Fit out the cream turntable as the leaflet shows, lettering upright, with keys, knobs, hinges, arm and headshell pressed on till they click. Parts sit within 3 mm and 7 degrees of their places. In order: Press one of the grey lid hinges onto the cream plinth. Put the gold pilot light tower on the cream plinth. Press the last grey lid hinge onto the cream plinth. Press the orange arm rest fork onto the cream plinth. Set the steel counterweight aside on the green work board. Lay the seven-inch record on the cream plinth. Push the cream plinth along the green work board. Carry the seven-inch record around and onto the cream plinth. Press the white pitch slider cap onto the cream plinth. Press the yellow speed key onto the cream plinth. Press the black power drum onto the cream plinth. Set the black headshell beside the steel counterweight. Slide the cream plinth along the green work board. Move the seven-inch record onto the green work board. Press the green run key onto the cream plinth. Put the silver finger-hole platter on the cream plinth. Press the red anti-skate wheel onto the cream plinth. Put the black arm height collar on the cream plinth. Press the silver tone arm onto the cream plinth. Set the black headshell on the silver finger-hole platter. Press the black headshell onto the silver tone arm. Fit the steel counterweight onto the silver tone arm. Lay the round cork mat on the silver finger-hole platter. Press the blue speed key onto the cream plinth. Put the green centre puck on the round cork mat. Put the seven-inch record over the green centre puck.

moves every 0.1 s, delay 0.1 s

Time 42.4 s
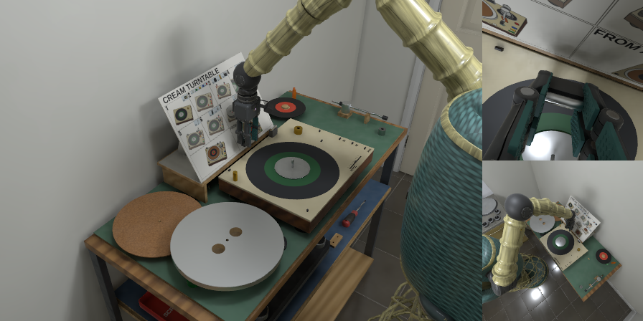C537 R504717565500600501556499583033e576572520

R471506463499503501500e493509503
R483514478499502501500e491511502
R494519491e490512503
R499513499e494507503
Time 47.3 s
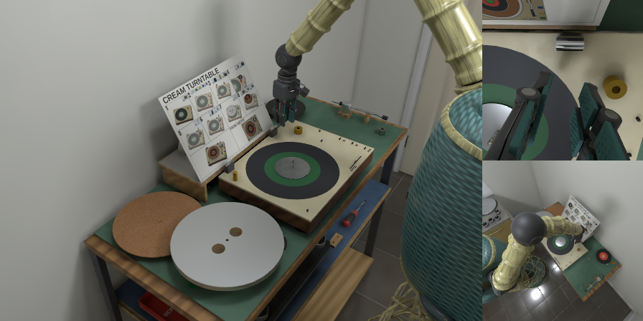C537 R541713596498600500581501558031e603563548

R526502554500508499500
R521502555501508500500e514513530
R514501557501507500500e511516530
R509500559500507500500
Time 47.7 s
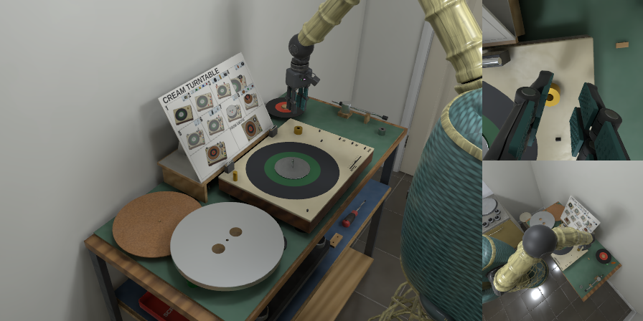C537 R553714619499600500588501548031e611566561

R506501560500508499500
R503501560501508499500
R502501560501507500500
R502500560501507500500
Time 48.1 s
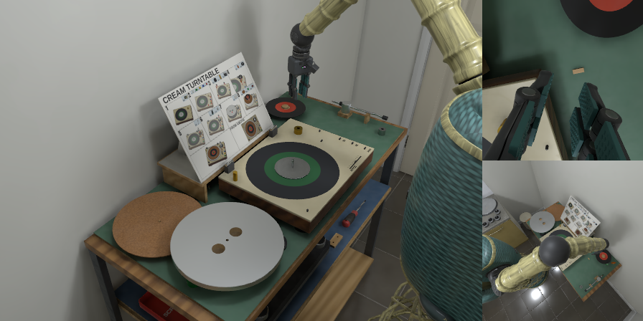C537 R557714648500600500593500537031e613579577

R503500560501507500500
R502501560501507500500
R502502559500508500500
R501501560500508500500
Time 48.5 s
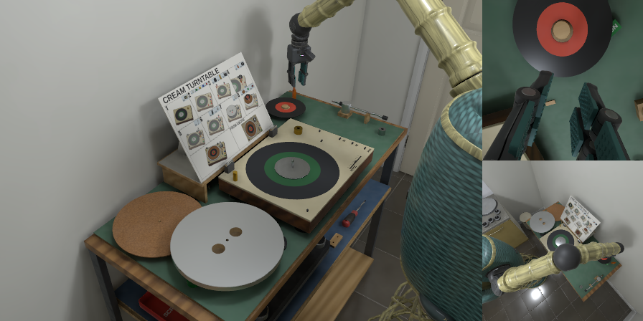C537 R559715675500600500596500526031e612595589

R502501560501507501500
R502502559501507501500
R501509551501507500500
R500518541501506500500
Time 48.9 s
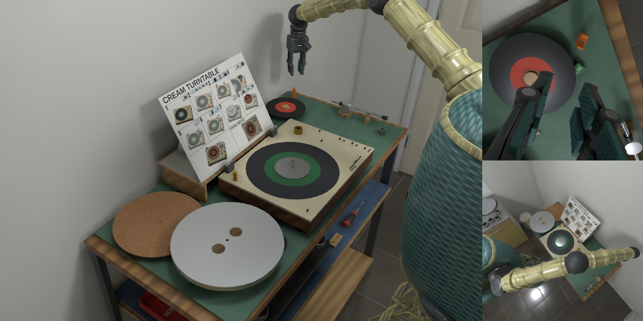C537 R560715697500600499599500517031e612612598

R499527526
R500532513
R499534503
R498534499
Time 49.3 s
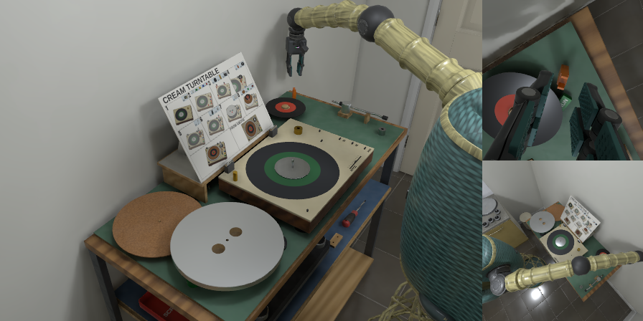C537 R561726710500600499599500511031e610635605

R498531499
R499525499
R500513500
R500504499
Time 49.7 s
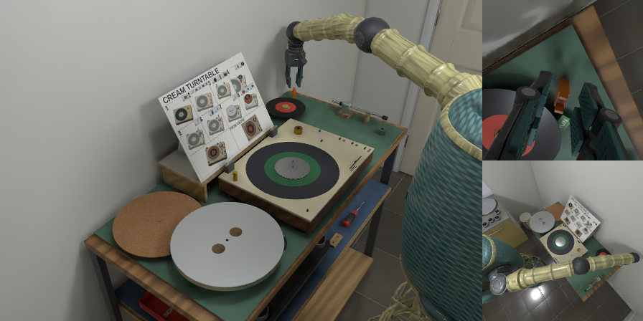C537 R561739711500600500599500512031e609644607

hold
hold
hold
hold
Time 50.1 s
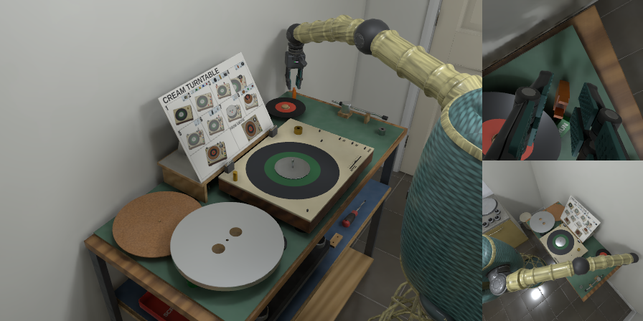C537 R561741710500600500599500512031e609645607

R503507498
R505515497500501500500
R504519498
R501518499
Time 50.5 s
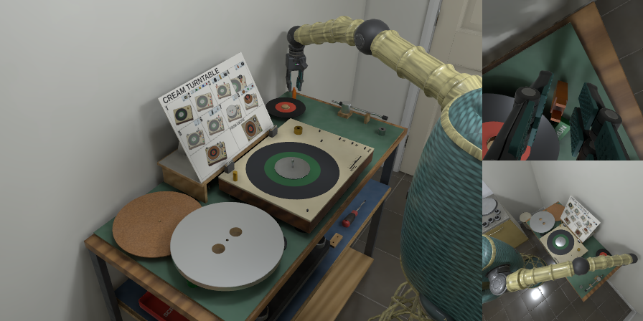C537 R562745710500600500599500511031e610647607

R500511499
hold
hold
hold
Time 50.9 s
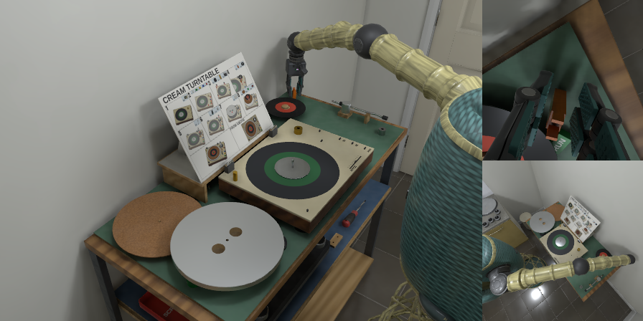C537 R562749710500600500599500511031e609649607

R500499500500500500469
hold
hold
hold
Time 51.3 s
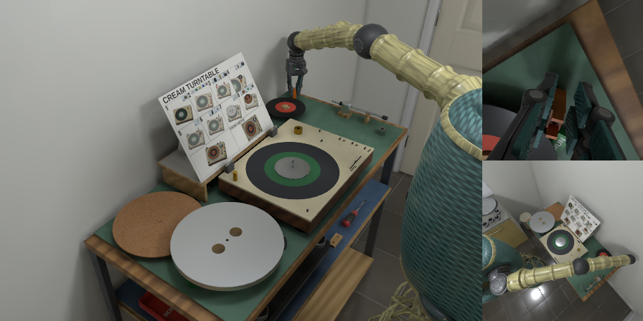C537 R562749710500600500599500511013e610649607

R500496498
R500484499
R500471496
R501468482500503500500e495451489
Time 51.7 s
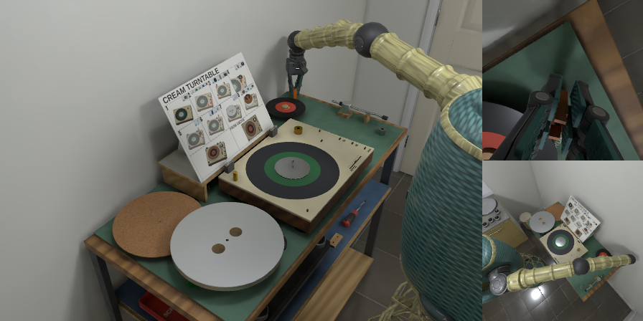C537 R562747710500600500599500511013e610647607

R503472468500506500500e488437479
R506477457500508499500e488434474
R508483448500509499500
R509488442499511499500
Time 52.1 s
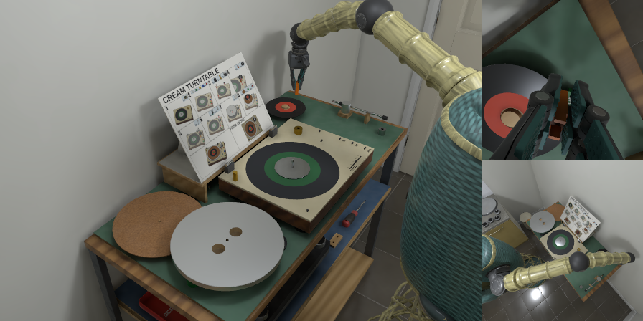C537 R563735698499600500600501503013e606622600

R509489439499512499500
R508489437499512499500
R508489436499511499500
R507490436499511499500
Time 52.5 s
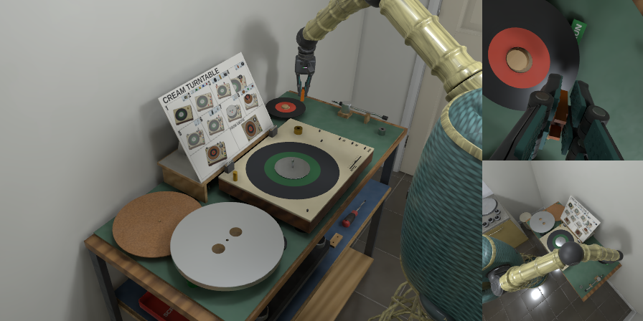C537 R567730673499600501599501486013e604597586

R508490437499512499500
R508490437499512499500
R508490437499512500500
R507490437499512500500
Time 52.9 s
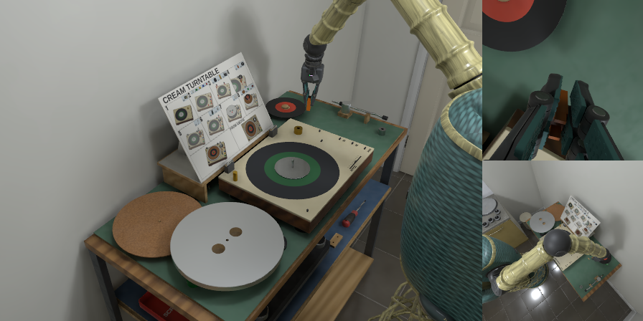C537 R570726646500600501595501470013e602580569

R507490436499512499500
R508491437499511499500
R508491437499511500500
R507492439499511500500
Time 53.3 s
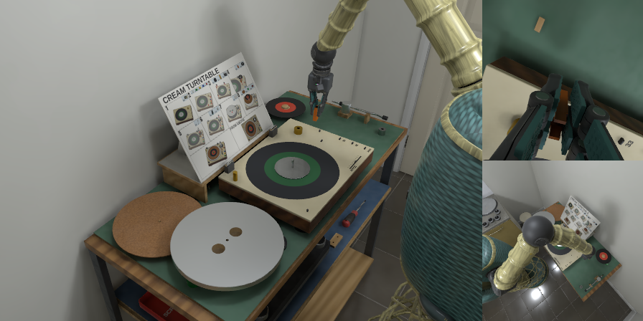C537 R574722619500600501588501453013e600567551

R506494445499511499500
R505501457499509499500
R502512476
R500518492
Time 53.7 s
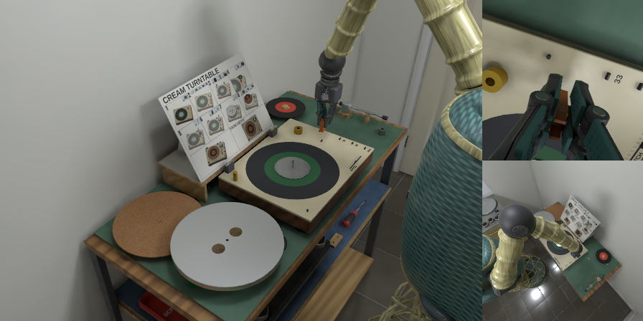C537 R577719596500600501580501440013e599559536

hold
R499504500
hold
hold
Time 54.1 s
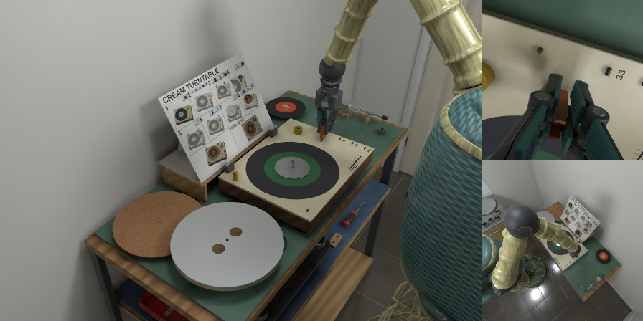C537 R577724594500600500580500440013e597561538

hold
R500500501
hold
hold
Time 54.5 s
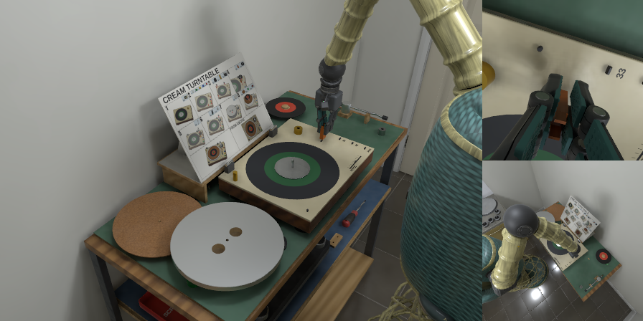C537 R577724594500600500580500440013e597561538

R499501499499500501500
R498503498
R498505499
R499505499
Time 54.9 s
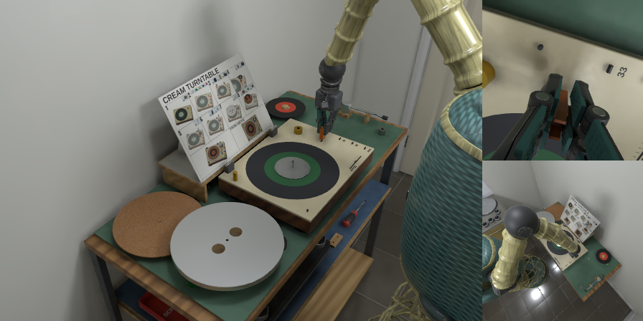C537 R576725594499600499580500440013e598561539

R499506499
R500508499
R500510500
R500512500
